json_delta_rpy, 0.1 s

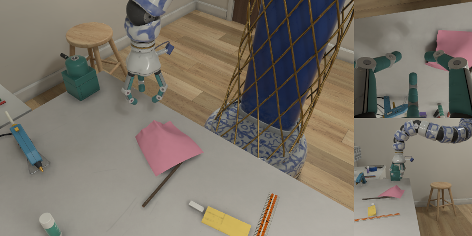R 693 -106 91, 5 -4 -100, 60 80 0, 48, tips 0 -32 146, 28 16 146, -28 16 146. Camera 1129 370 618, -56 -46 -69, -64 77 1

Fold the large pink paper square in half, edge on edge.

{"arm": {"position": {"x": 2.2, "y": 8.8, "z": -3.1}, "rotation": {"roll": -0.4, "pitch": -0.2, "yaw": 3.6}, "thumb": {"thumb_x": 0.0, "thumb_y": -2.6, "thumb_z": 1.7}, "index": {"index_x": 2.3, "index_y": 1.1, "index_z": 1.7}, "middle": {"middle_x": -2.3, "middle_y": 1.1, "middle_z": 1.7}}}
